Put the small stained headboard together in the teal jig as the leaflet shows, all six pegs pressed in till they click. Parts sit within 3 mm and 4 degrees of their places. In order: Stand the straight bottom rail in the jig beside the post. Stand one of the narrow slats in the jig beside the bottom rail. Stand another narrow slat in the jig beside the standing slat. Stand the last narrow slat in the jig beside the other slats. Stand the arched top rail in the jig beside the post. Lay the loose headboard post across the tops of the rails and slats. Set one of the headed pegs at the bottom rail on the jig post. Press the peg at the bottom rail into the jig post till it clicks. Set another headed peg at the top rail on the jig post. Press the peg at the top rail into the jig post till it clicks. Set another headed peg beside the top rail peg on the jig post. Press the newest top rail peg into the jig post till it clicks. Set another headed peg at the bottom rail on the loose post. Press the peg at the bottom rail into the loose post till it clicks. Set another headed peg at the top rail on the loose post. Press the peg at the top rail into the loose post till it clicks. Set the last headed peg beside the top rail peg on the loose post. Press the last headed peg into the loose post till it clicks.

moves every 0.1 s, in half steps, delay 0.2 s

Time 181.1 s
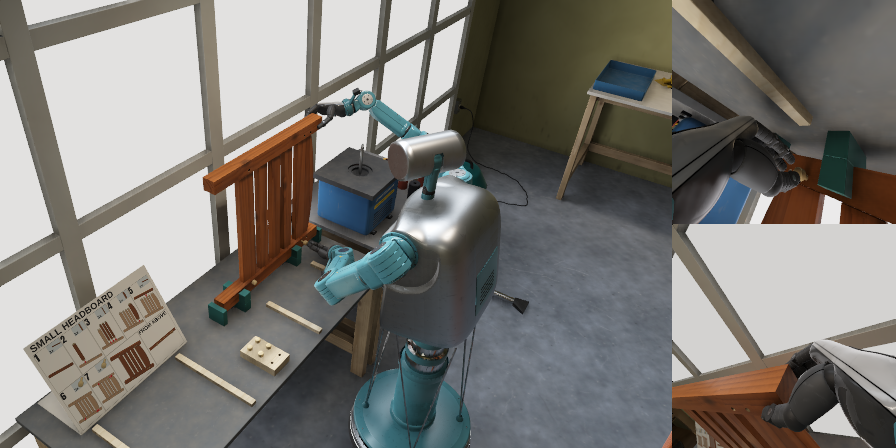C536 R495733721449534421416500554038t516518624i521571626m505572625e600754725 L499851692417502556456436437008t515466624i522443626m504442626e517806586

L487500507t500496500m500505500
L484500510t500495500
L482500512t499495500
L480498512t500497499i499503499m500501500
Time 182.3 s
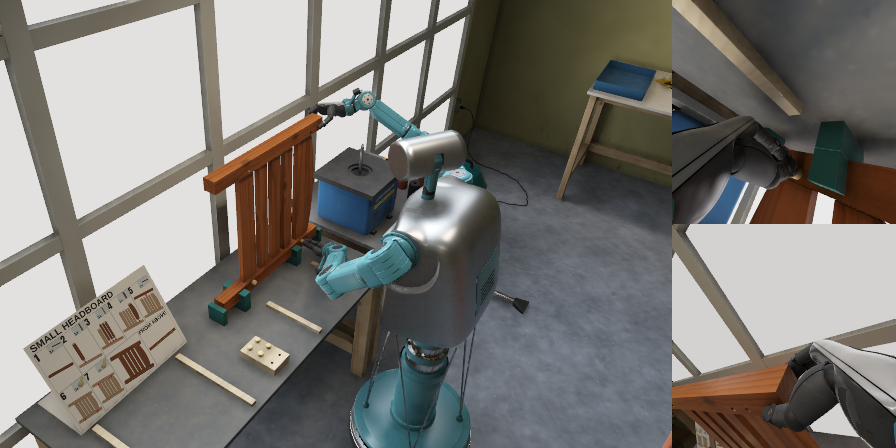C536 R495733721449534421416500554038t516518624i521571626m505572626e600754725 L493851696417502556456436437000t515456623i521450625m505454623e517804590

L515498486t502495497i499502497m500492501
L528498467503494497500t501519502i501484501m500475503
L532494448506488490500t501526502i501478500m500475503
L517490437511482485500t500526502i500482500m501483501
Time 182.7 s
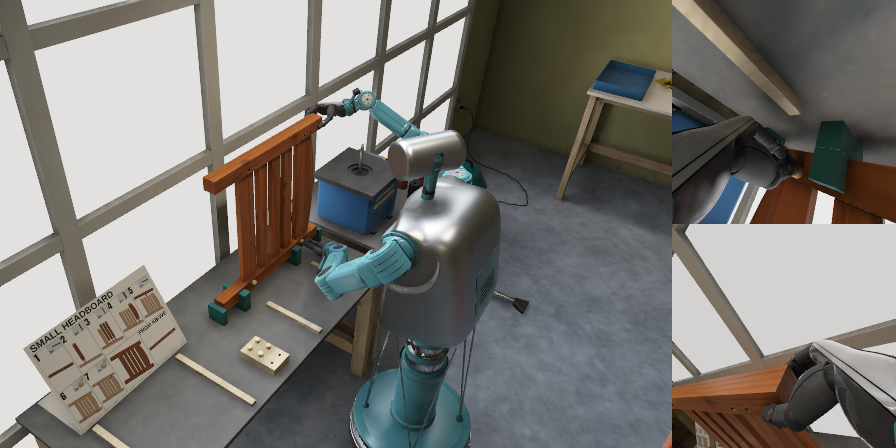C536 R495733721449534421416500554038t516518624i521571626m505572625e600754725 L495851694417502556456436437000t515455622i521447625m504451623e517806587

L499488437517476482500i500487499m501489500e492524444
L487490439518474480500t500506500
L483490440518472480500i500496500
L483492438518472480500
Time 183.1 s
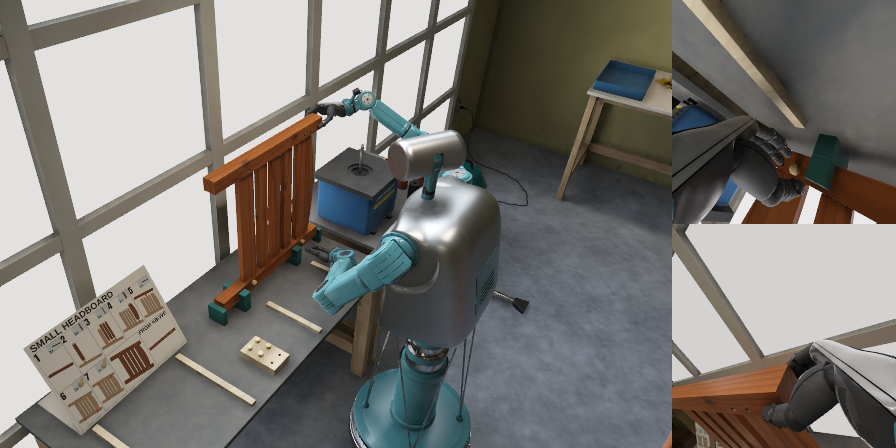C536 R495733721449534421416500554038t516518624i521571626m505572625e600754725 L498849681410507544459448425040t515482624i521426625m504427625e515811575

L483492440518472480500m500499500
L481494441516472480500
L481494441516474480500
L483494438518474478500
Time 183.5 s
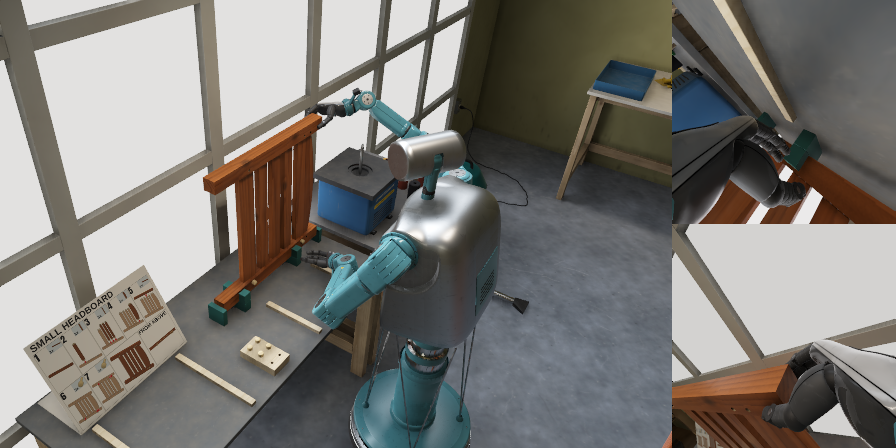C536 R495733721449534421416500554038t516518624i521571626m505572626e600754725 L494848667405517527468464412044t515483624i521424625m504424625e516815564

L483494438518472478500
L481494439518472480500e505508458
L481496439516472480500
L479496439516472480500
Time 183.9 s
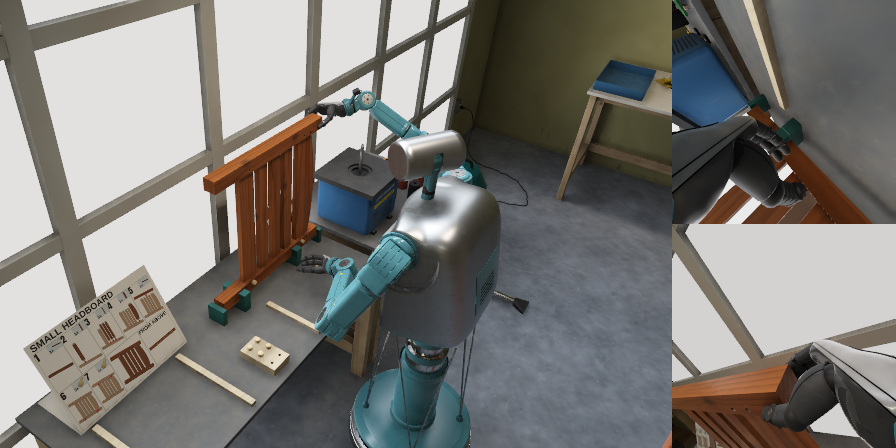C536 R495733721449534421416500554038t516518624i521571626m505572626e600754725 L490847654405530511482479404044t515483624i521424625m504424625e518817554

L481496441518472480500
L481494441518474480500
L479496439516474480500
L479496439516472478500
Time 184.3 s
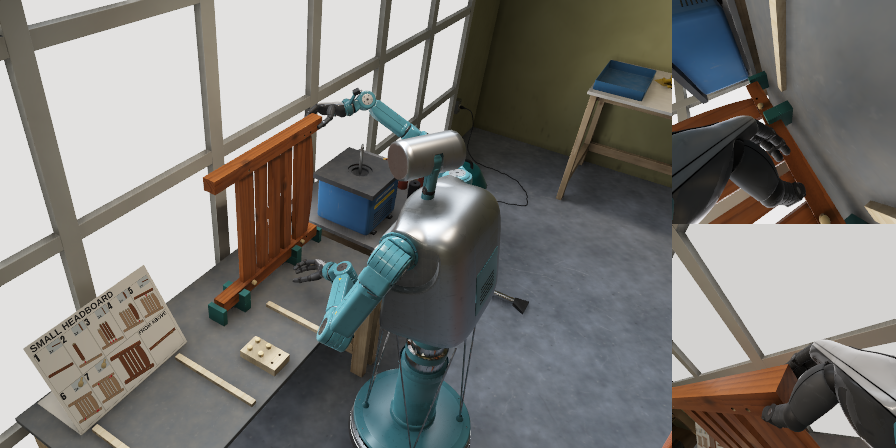C536 R495733721449534421416500554038t516518624i521571626m505572626e600754725 L486846640410544498499493400044t515483624i521424625m504424625e520818545

L479496439516472478500
L478496437516472480500e503494456
L478496437518472480500
L479496439518474480500
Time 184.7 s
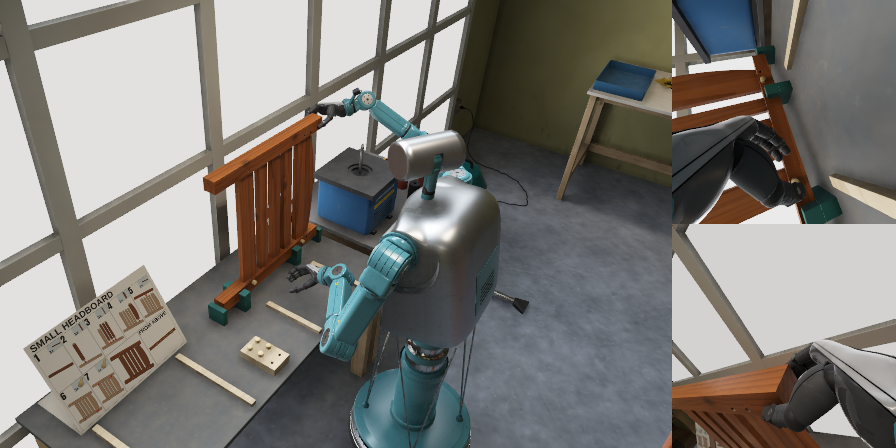C536 R495733721449534421416500554038t516518624i521571626m505572626e600754725 L482846627420559487518504402044t515483624i521424625m504424625e522818536

L479496439516474480500
L478496437516472478500
L478496437516472478500
L478496437516472480500
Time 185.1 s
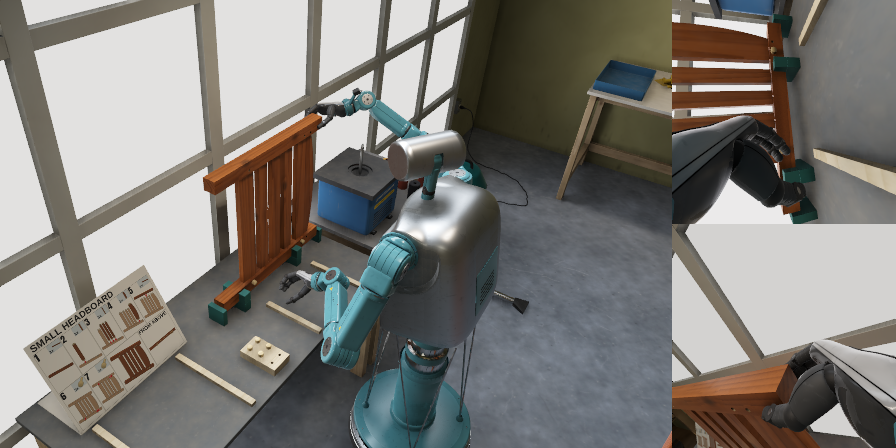C536 R495733721449534421416500554038t516518624i521571626m505572626e600754725 L478846613433572481538512408044t515483624i521424625m504424625e523816527

L476498436518474480500
L476498436518474478500e498476451
L476496436516472478500e496474454
L478496437516472480500e499474457
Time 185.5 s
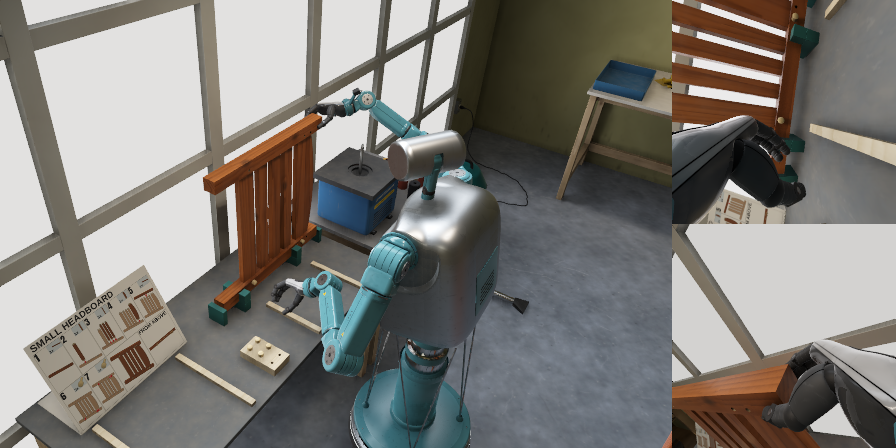C536 R495733721449534421416500554038t516518624i521571626m505572626e600754725 L474845600449584480557515420044t515483624i521424625m504424625e524812517

L478498435516472480500
L476500436516474478500
L476498436518474478500
L476498436518472480500
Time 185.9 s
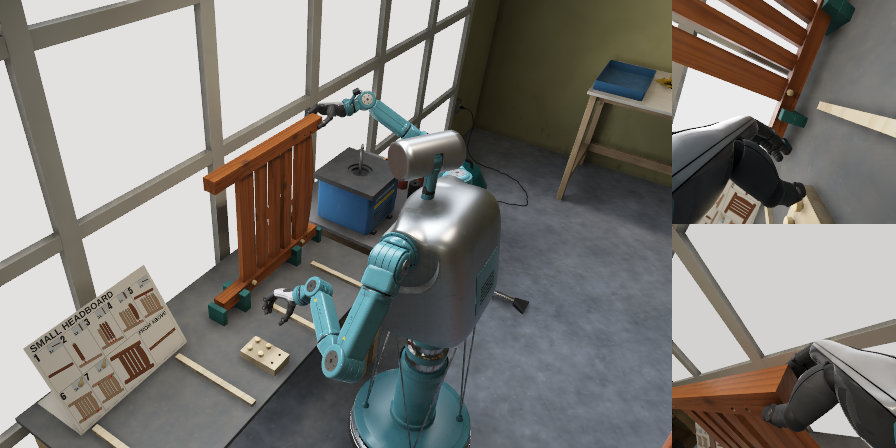C536 R495733721449534421416500554038t516518624i521571626m505572626e600754725 L470845586467593482575514435044t515483624i521424625m504424625e524806507

L478498435516472480500
L477498433516474478500
L477498433516474478500
L479506439516476480500
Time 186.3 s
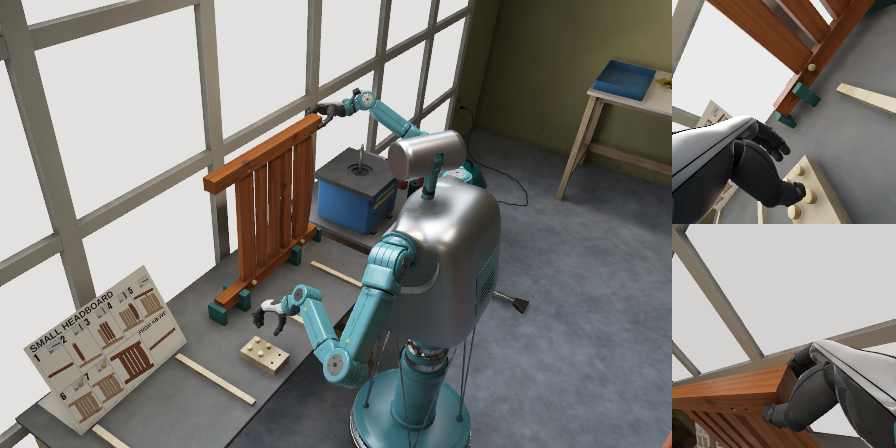C536 R495733721449534421416500554038t516518624i521571626m505572626e600754725 L466845573485598490587509452044t515483624i521424625m504424625e525798498

L481518449513478483500
L486526464508484490500
L494530483503492495500
L501526496
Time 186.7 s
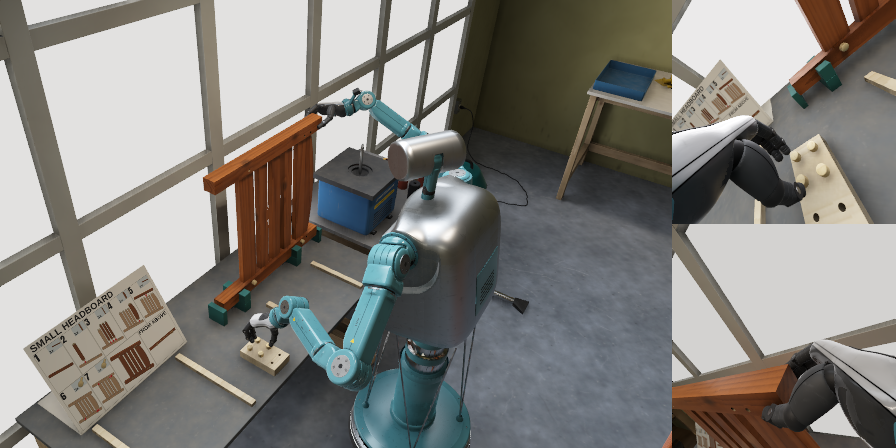C536 R495733721449534421416500554038t516518624i521571626m505572626e600754725 L462847561499600499595500468044t515483624i521424625m504424625e527794493

hold
hold
hold
L498500500e507508503
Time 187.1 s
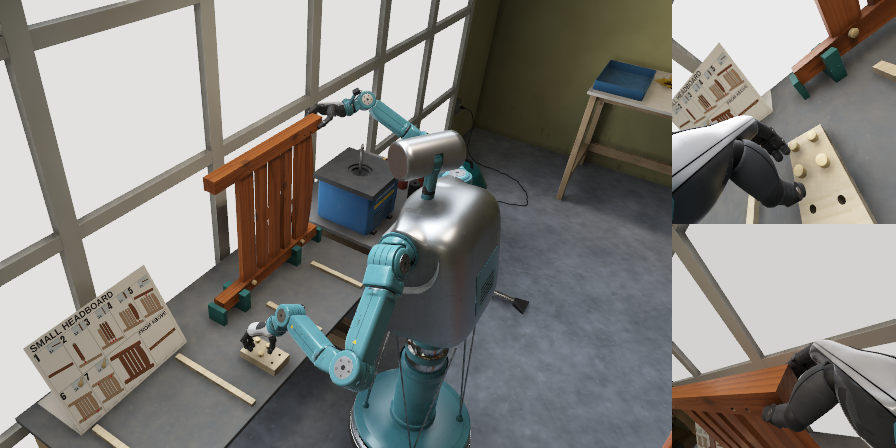C536 R495733721449534421416500554038t516518624i521571626m505572626e600754725 L462851560501600500595499470044t515483624i521424625m504424625e528795494

Le524528515
Le539548528
Le545554537
Le544554544
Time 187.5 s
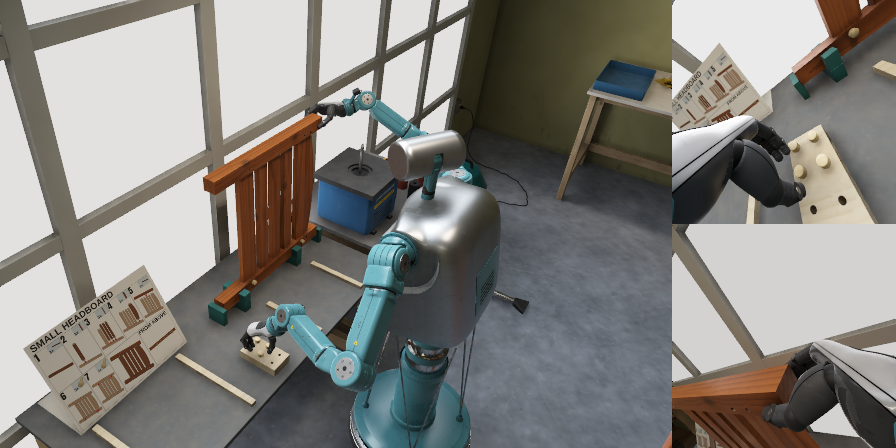C536 R495733721449534421416500554038t516518624i521571626m505572626e600754725 L462851560501600500595499470044t515483624i521424625m504424625e532800497

Le541552548
Le539548555
Le533540550
hold
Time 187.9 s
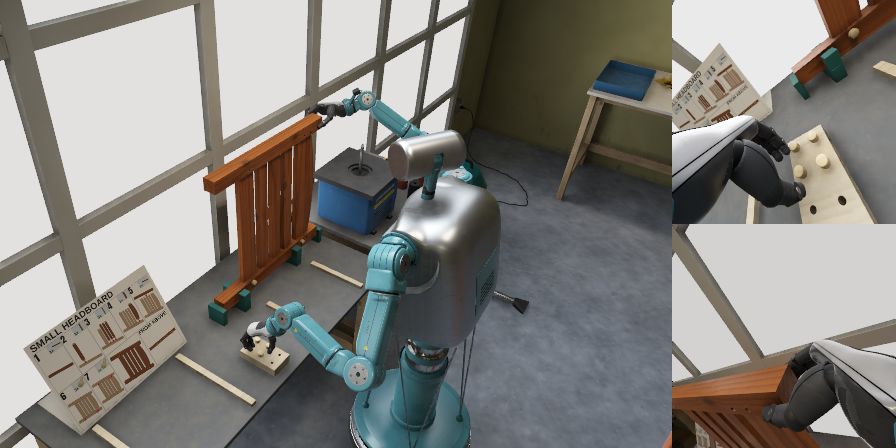C536 R495733721449534421416500554038t516518624i521571626m505572626e600754725 L462851560501600500595499470044t515483624i521424625m504424625e541811507

L500500500500500500500
L500500500
hold
hold
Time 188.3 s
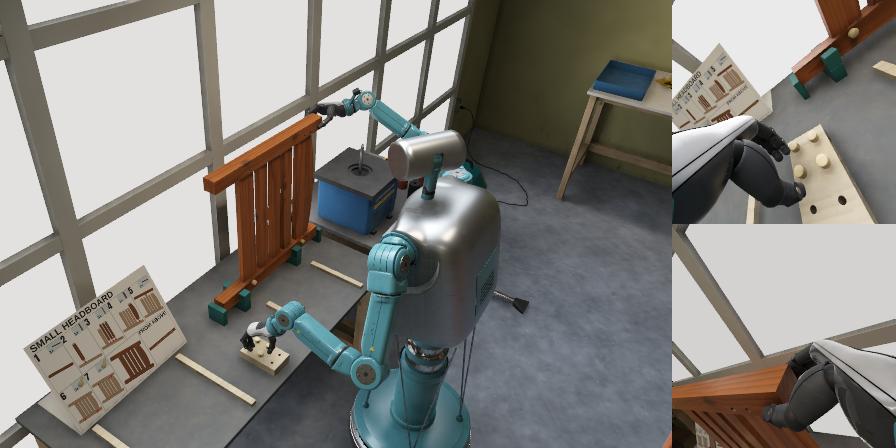C536 R495733721449534421416500554038t516518624i521571626m505572626e600754725 L462851560500600500595500470044t515483624i521424625m504424625e543814511

L500512502t500498500i500501500m500501500
L500524502t500493500i500507500m500507500
L500526500t500488500i500512500m500512500
L500520500t500489500i500512500m500512500
L500514500t500489500i500512500m500512500
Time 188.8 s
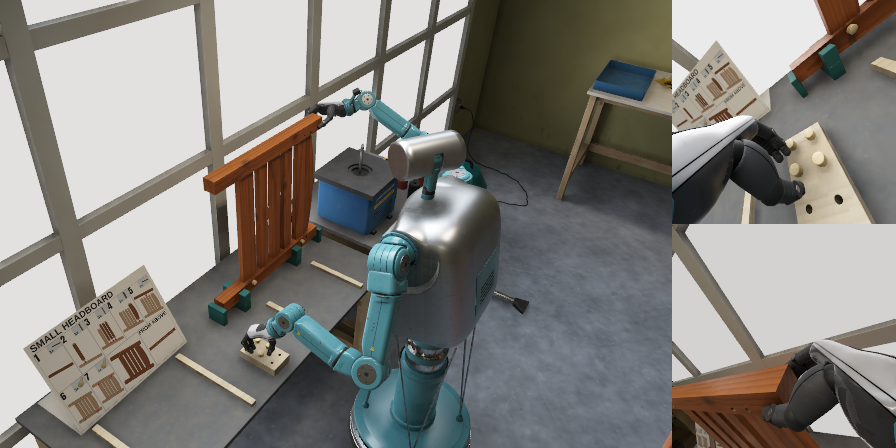C536 R495733721449534421416500554038t516518624i521571626m505572626e600754725 L462855560501600500595499470032t515477624i521430625m504430625e544814511

Lt500491500i500505500m500505500
L500502500t500497500i500505500m500505500
Lt501496498i499505498m500502499
Lt502483493i499515494m500506497
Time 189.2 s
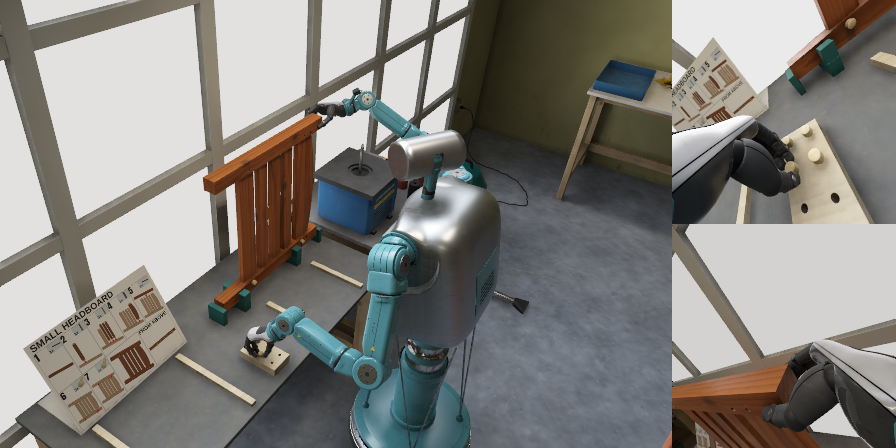C536 R495733721449534421416500554038t516518624i521571626m505572626e600754725 L462857560500600500595500470013t515467625i522438626m504440625e544814512

Lt504470486i498522490m500509495
Lt504467484i499523489m500509495
Li500525489m501509496
Lt502471487i504525490m501506498
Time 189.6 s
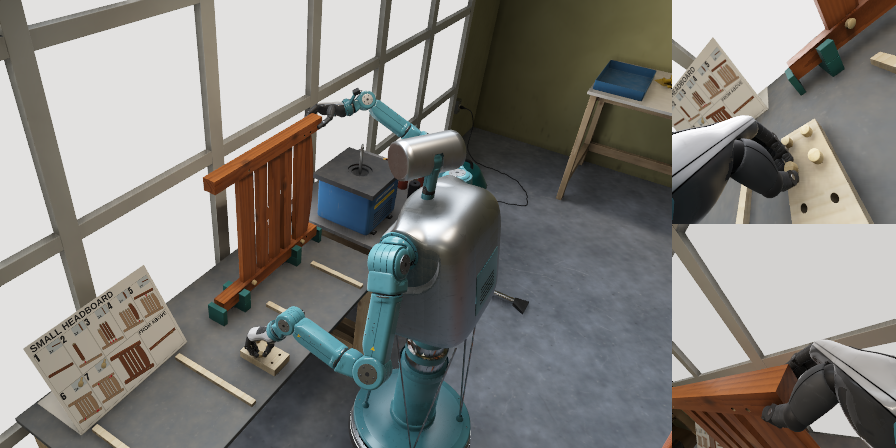C536 R495733721449534421416500554038t516518624i521571626m505572626e600754725 L462857561501600500595499470008t516465623i516439625m503444623e544814512

Lt499479491i504521492m501504498
Rm500483493 Lt499479492i500520492m500504498
L500490500t501480492i498518492
L500472500t504481493i496517493
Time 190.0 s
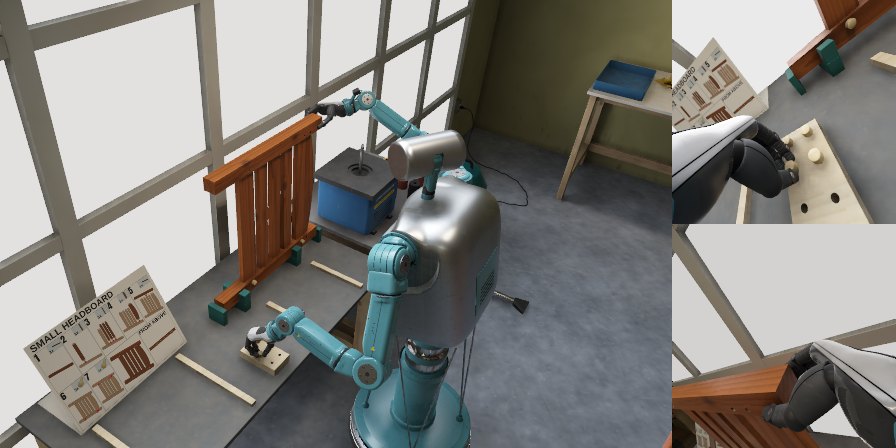C536 R495733721449534421416500554038t516518624i521571626m505572625e600754725 L462857560500600500595500470007t513464623i524440626m504444624e544814512

L500456500t504481493
L500448500
L501442504498502502500t504481493m501503499
L504436511498504502500
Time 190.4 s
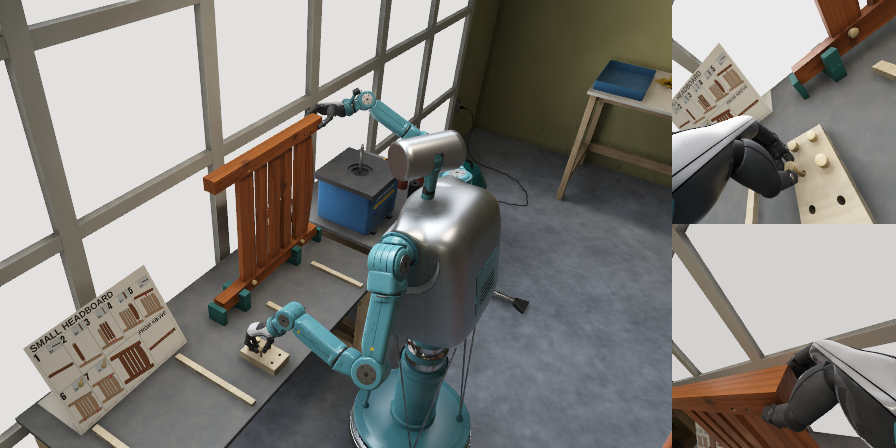C536 R495733721449534421416500554038t516518624i521571626m505571625e600754725 L462849560500600500595500470008t514465623i520440625m504445623e542813510

L512444526493510508500
L521464549487520515500t504480492i500518493
L526482564484526520500
L527490570482526520500
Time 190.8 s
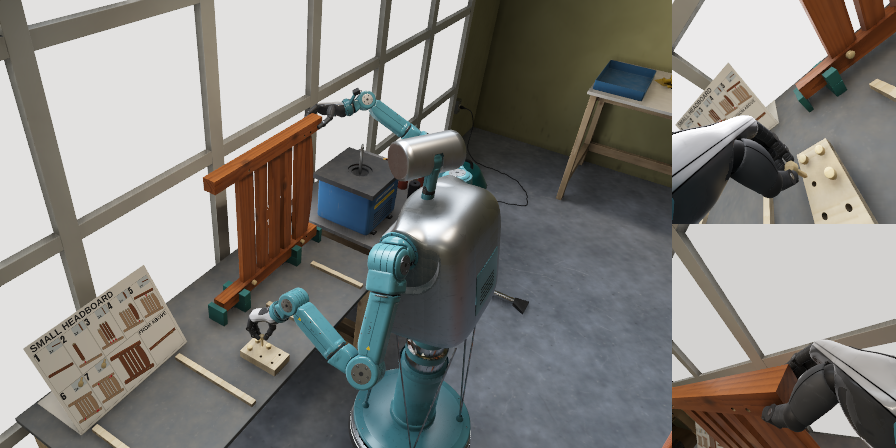C536 R495733721449534421416500554038t516518624i521571626m505571625e600754725 L464838566494600495592504462008t514465623i521440626m504445624e539812510

L529496569482526522500
L529498569482528522500
L529502567482528520500
L527504568484528520500
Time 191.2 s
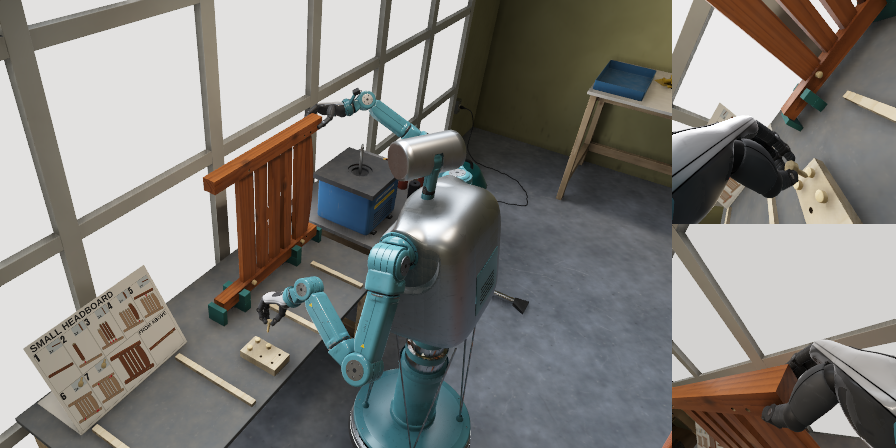C536 R495733721449534421416500554038t516518624i521571626m505571625e600754725 L470836580476596485582512444008t514465623i523440626m504444624e537815515

L529506567484528522500
L531506567482526522500
L529506567482526522500
L529508567484528520500
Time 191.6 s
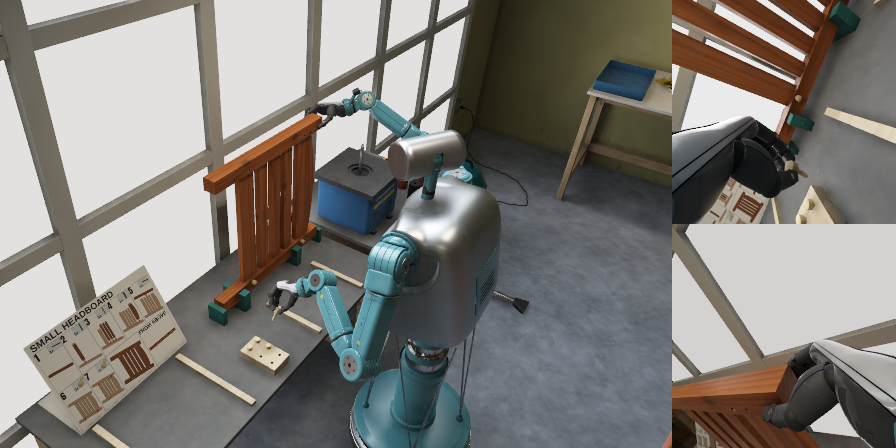C536 R495733721449534421416500554038t516518624i521571626m505571625e600754725 L475837594458588479567515427008t514465623i523440626m504444624e536818521

L529510565484528520500t504481493
L529510565482528520500
L529512565482526522500
L529512567482526522500
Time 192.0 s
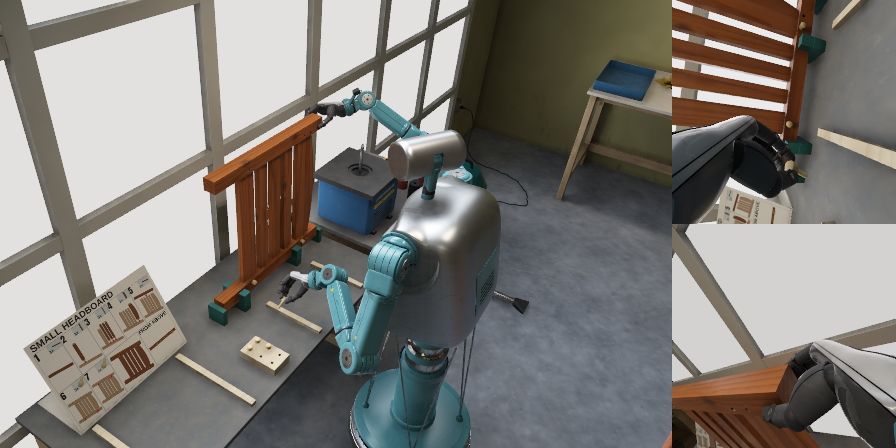C536 R495733721449534421416500554038t516518624i521571626m505571625e600754725 L480838608441578478549513414008t515465623i523440626m504444624e536820529

L529512565482528520500
L529512565484528520500
L528512563484528520500
L528512563482528522500t505481493i497518492
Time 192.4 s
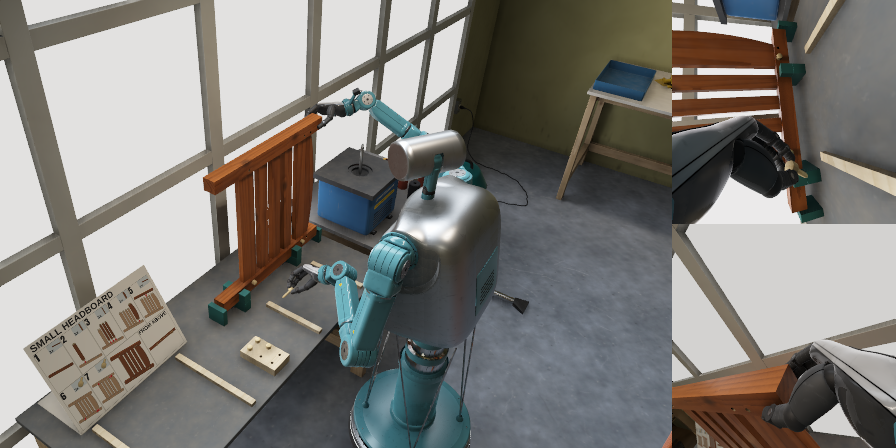C536 R495733721449534421416500554038t516518624i521571626m505571625e600754725 L486840622426564482530508405008t515465623i523440626m504444624e535822537

L527512566482526522500
L527514566484526520500e486500540
L528514563484528520500e484498538
L528512562482528520500t504478492i499520492e486498538
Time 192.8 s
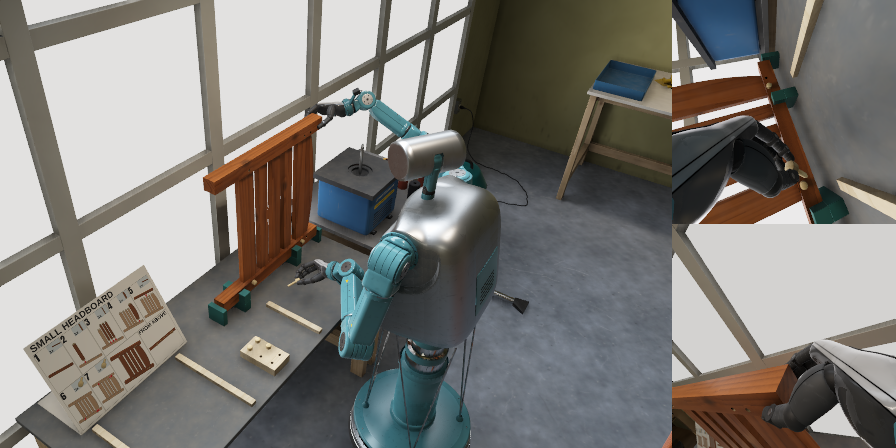C536 R495733721449534421416500554038t516518624i521571626m505571625e600754725 L491842636414550490510498401008t516465623i521440625m504445624e534823545

L528512563482528520500t503480492
L526512564482528522500
L526514564482528522500m500502499
L526514564482526520500t503479492i496520491
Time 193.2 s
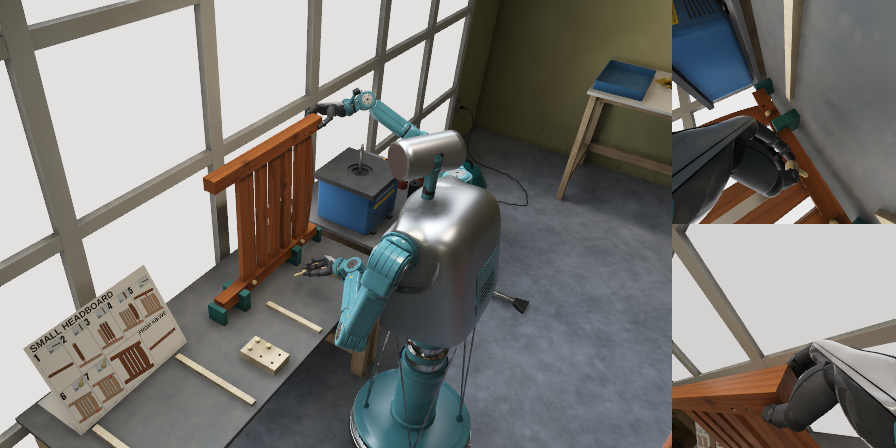C536 R495733721449534421416500554038t516518624i521571626m505571625e600754725 L496844650406535503492485401008t516465623i523440625m505445624e532822554

L526512562484526520500
L524512562482528520500t504477490i498522490m500504498
L524512562482528520500t504473488i501525489
L526512564482528520500t503471487i498526488m500504498
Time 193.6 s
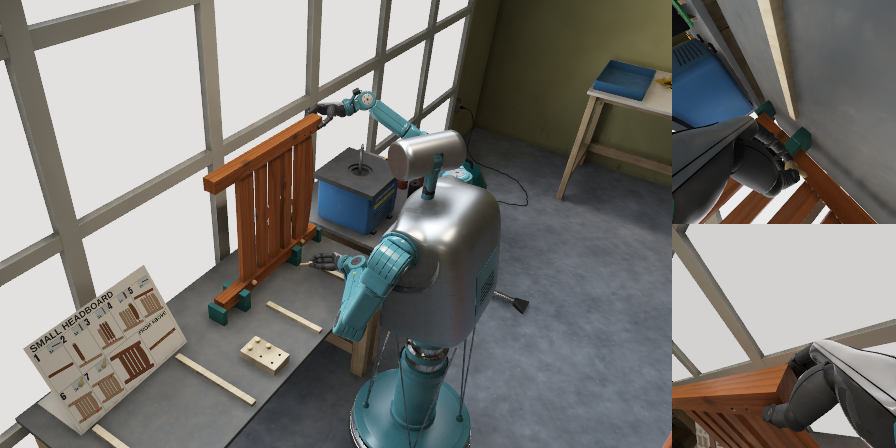C536 R495733721449534421416500554038t516518624i521571626m505571625e600754725 L502846663404521517477470407008t517465623i522440625m504446623e530821563

L526512562482528520500t505471487i494527487m500505498
L524512562482528520500t504472487i498528487m501503499e485478552
L524512562482528520500t504473488i498526488e474470559
L524512562482528520500t504476490i497525489m501502500e471462566
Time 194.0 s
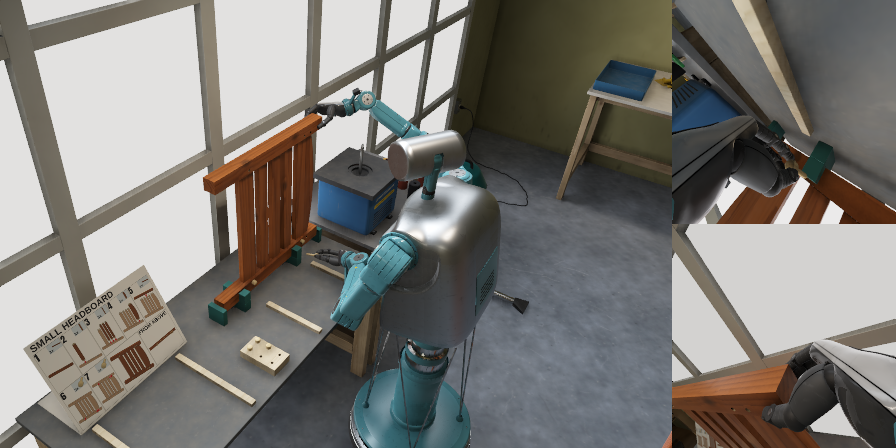C536 R495733721449534421416500554038t516518624i521571626m505571625e600754725 L507849677407509534465454418005t516464623i523439626m504448623e528817574

L519512561484526520500t503477491i498524490m500501500e481460563
L513510561485524517500t502479492i499523491m500499501e496466558
L501508551488518513500t501481493i499522491m500498501e502474547
L486504538493510506500t498484494i500521492m500496502
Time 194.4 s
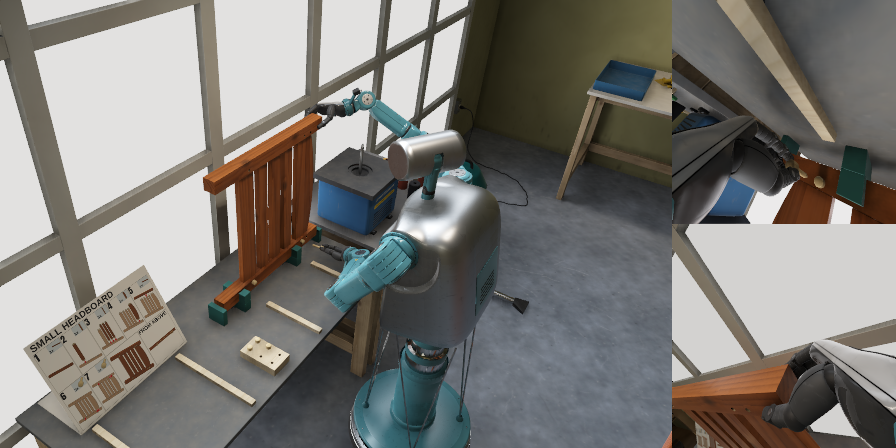C536 R495733721449534421416500554038t516518624i521571626m505571625e600754725 L511851691414501551460439432005t519463623i520437626m504449622e525810587

L480500523t500486495i496519493
L486500511t500490497i499517494m500496502
Lt500493498i500514495m500495502
Lt499493498
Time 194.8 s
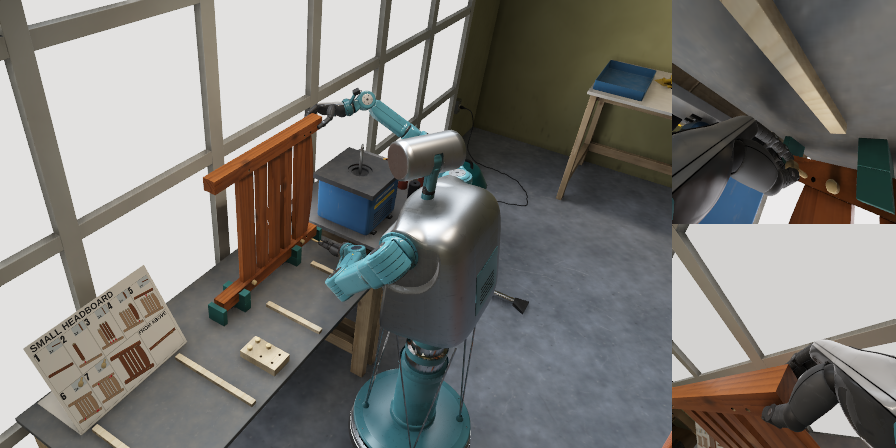C536 R495733721449534421416500554038t516518624i521571626m505571625e600754725 L509851697416500554458436435007t517464624i521438626m504447623e525807592

L498500500498500500500i499515494m500499500
Lt501488496i499515495m500502499
Lt503486496i499515495m500503499
Lt504483495i499515495m501503499
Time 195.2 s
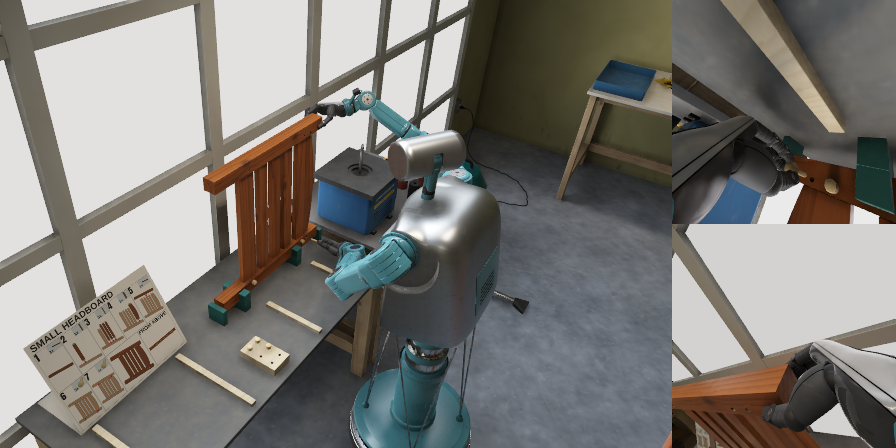C536 R495733721449534421416500554038t516518624i521571626m505571625e600754725 L508851697416500554458436436010t514467624i521441625m504443625e525806592

hold
Lt504484495
Lt503486495i498514494m500502499
Lt503487496i499513495m500501499
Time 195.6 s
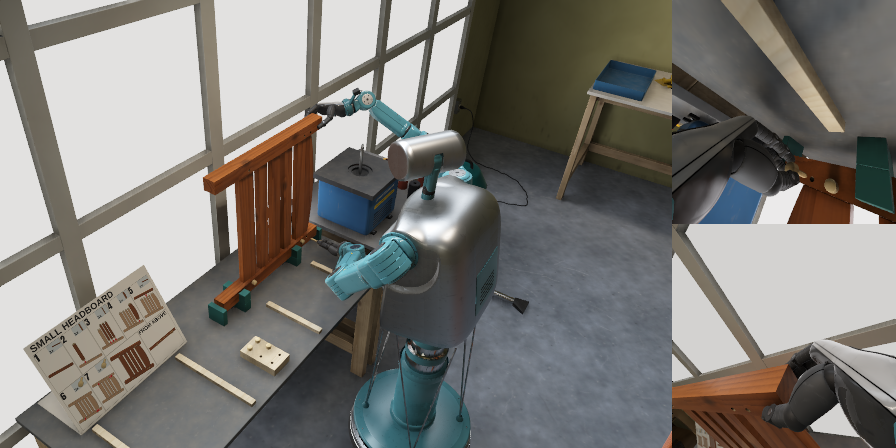C536 R495733721449534421416500554038t516518624i521571626m505571625e600754725 L508851697416500554458436436009t515467624i522441626m505444625e525806592

hold
hold
L493502506502502502500t503485495i498513495
L486502509
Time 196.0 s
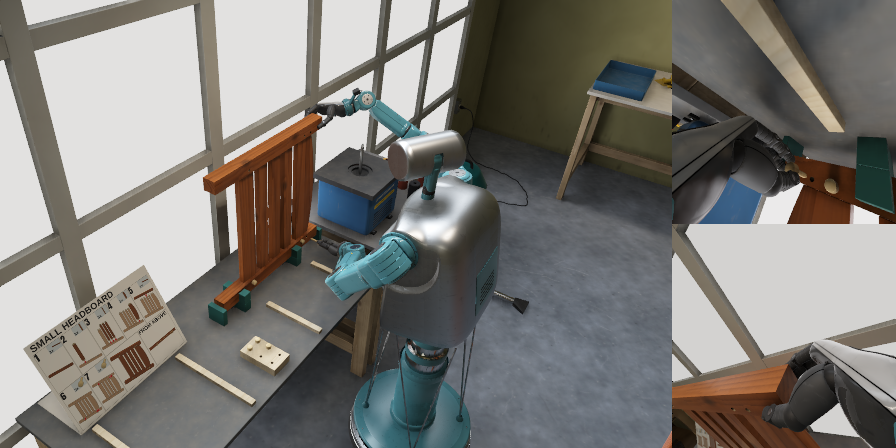C536 R495733721449534421416500554038t516518624i521571626m505571625e600754725 L508851697416500554458436436010t515467624i522442626m504444625e525806592

L482500510t503484495i498514495m500502500
L484500510m500502499
L486500509t504483494i499515494
L488500509t504484495
